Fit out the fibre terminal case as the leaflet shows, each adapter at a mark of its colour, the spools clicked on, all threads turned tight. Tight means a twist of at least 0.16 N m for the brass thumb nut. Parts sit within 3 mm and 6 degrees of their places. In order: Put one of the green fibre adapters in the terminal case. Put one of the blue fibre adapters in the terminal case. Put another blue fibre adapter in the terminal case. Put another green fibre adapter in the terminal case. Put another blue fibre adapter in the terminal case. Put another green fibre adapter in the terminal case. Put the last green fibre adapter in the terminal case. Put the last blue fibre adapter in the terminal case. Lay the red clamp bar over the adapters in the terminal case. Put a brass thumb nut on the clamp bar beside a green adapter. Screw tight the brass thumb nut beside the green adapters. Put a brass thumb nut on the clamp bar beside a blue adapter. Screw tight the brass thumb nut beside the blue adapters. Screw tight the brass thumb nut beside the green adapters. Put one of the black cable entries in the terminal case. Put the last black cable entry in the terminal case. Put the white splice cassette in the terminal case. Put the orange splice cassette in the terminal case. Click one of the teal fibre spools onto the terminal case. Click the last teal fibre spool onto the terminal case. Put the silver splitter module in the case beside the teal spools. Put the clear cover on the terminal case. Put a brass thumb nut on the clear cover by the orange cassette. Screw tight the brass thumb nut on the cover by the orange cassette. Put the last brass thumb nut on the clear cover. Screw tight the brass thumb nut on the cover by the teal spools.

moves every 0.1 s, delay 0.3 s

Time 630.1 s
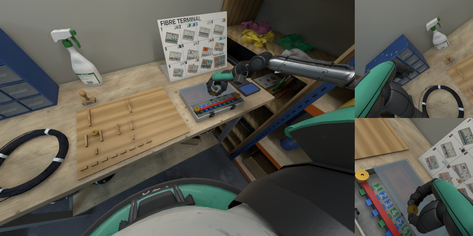C555 R544599358499600500425499566014t510533623i523559624m507566625r490542556l478542551e617533281 L382515278500600500548500412096t515512623i521394624m504394625r487393622l472396602e375524198 E482552

R501499501500509500500
Rt516527488i498491496m499483492
hold
Rt517527488
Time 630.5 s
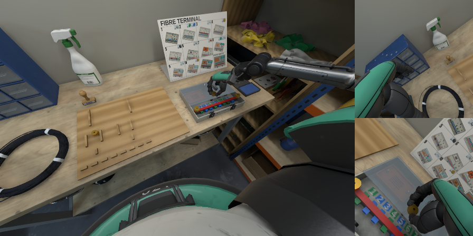C555 R544599358500600501438499578013t508534623i524558624m507566625r490543556l478542551e618533280 L382515278500600500548500412096t515512623i521394624m504394625r487393622l472396602e375524198 E482552

R501499501499502499500t517527488
R501499501499507499500t518527488
R501500501500511500500m498482492
R501499501500509500500
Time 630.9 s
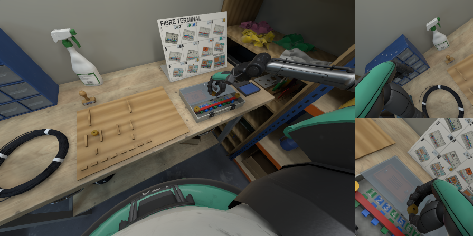C555 R544599358499600501440499580013t509534623i525558624m507566625r490543556l478542551e618533280 L382515278500600500548500412096t515512623i521394624m504394625r487393622l472396602e375524198 E482552

Rt511529487i497489496m498478491
R503500501t494518491i498489496m500482493
Rt493514494
Rt496511495
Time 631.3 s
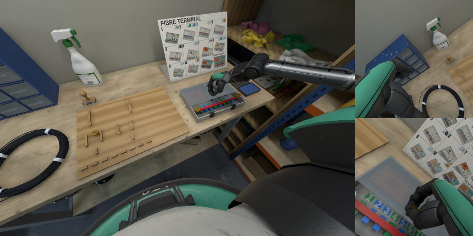C555 R544599358499600501449499586000t526548618i523557623m505563624r490543556l478542551e618533280 L382515278500600500548500412096t515512623i521394624m504394625r487393622l472396602e376524198 E482552

Rt494503499i498493497m500493496r500500502l500500501
Rt491486505i500503500m499503500r500499503l501498503
Rt489474506i501511501m500510501r500498508l501498507
Rt488471507i500511501m500511501r500499505
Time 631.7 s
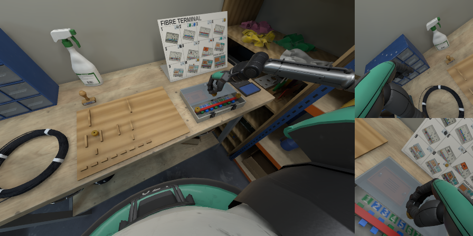C555 R544599359499600501449499586000t526551618i524558624m507559624r490543556l478542551e618533280 L382515278500600500548500412096t515512623i521394624m504394625r487393622l472396602e376524198 E482552

Rt487468506
Rt486470504m500503500r500500502l500500502
Rt494488500
R500500500t501502500m500499500r500500502
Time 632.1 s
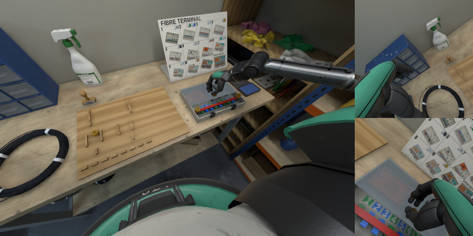C555 R543598359499600501450499586010t524542620i524567625m506567625r490541563l479539557e618533280 L382515278500600500548500412096t515512623i521394624m504394625r487393622l472396602e376524198 E482552

R499493499t504508500r500500502
R498485499t504505500i500502500m500502500
R494478497t502502500
R486475494i500502500
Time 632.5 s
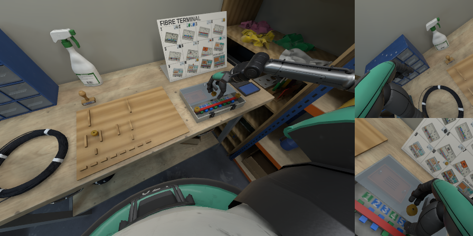C555 R544599358500600500450500586038t512517624i524570625m506570625r490541565l479539559e617533280 L382515278500600500548500412096t515512623i521394624m504394625r487393622l472396602e375524198 E482552

R471480488
R457489483
R450495480
R448498480
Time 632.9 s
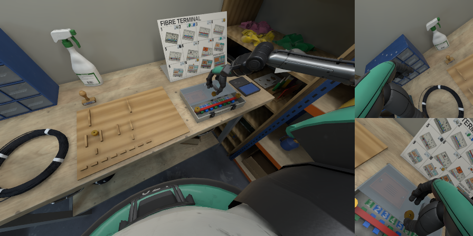C555 R542591357500600500450500586036t515521624i524572625m506572625r490541566l479539559e618532280 L382515278500600500548500412096t515512623i521394624m504394625r487393622l472396602e375524198 E482552

R448500480e476515532
R448500479
R449499479500500499500
R448500479
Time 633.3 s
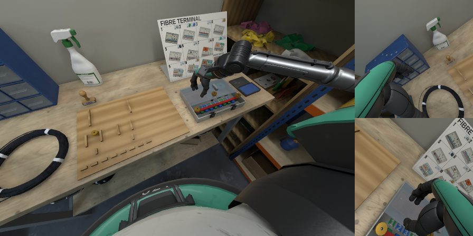C555 R523588349500600500450499587036t515521624i524572625m506572625r490541566l479539559e612538289 L382515278500600500548500412096t515512623i521394624m504394625r487393622l472396602e375524198 E482552

R448500479
R448500479e455513529
R449500480e452510526
R449500480500500500500e449510523
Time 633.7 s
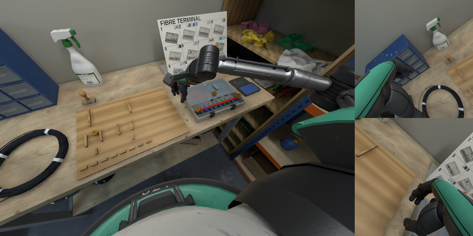C555 R501588340500600500450500587036t515521624i524572625m506572625r490541566l479539559e598545303 L382514278500600500548500412096t515512623i521394624m504394625r487393622l472396602e375524198 E482552

R449500479e446510519
R448500479e445508515
R448499480e444505510
R448499480e444504506
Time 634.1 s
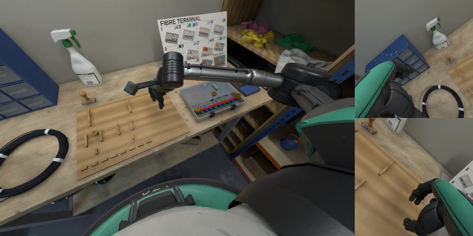C555 R477588330500600500451500587036t515521624i524572625m506572625r490541566l479539559e578550313 L382514278500600500548500412096t515512623i521394624m504394625r487393622l472396602e375524198 E482552

R449499480e444502501
R449500479e445501497
R448500479e445499493
R448500479e446499489
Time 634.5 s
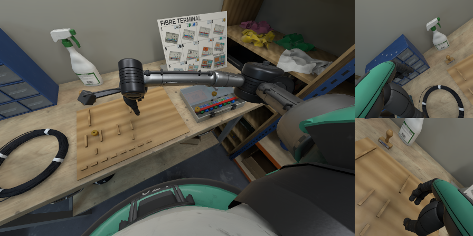C555 R456588321500600500451500587036t515521624i524572625m506572625r490541566l479539559e554552317 L382514278500600500548500412096t515512623i521394624m504394625r487393622l472396602e375524198 E482552

R448500480500501501500e449497486
R450502480e451489484
R454512482e457483485
R461521485e465489484
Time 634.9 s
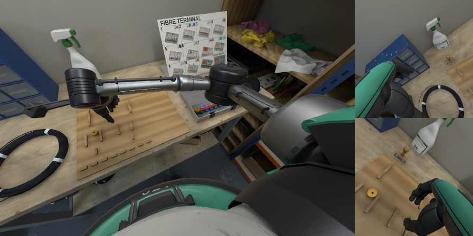C555 R434588312501600500451501587036t515521624i524572625m506572625r490541566l479539559e531552314 L382515278500600500548500412096t515512623i521394624m504394625r487393622l472396602e375524198 E482552

R476529491
R490528496
R499519500
hold
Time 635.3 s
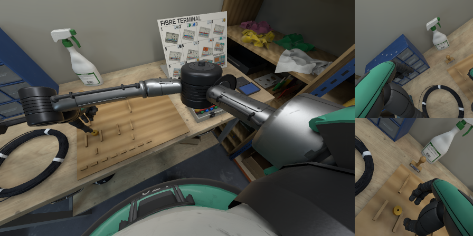C555 R418593305500600500451500587036t515521624i524572625m506572625r490541566l479539559e513547307 L382515278500600500548500412096t515512623i521394624m504394625r487393622l472396602e375524198 E482552

hold
hold
R499508501500502500500
R499515501500503500500
